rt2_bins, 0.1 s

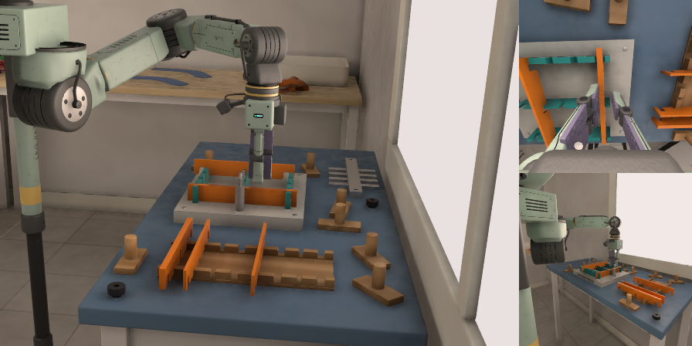R 623 30 96, 0 0 -100, -3 -100 0, 20. Base. Camera 728 -1208 468, -8 95 -29, 99 9 4

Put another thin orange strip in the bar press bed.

0 130 112 132 128 128 107 218 128 128 128
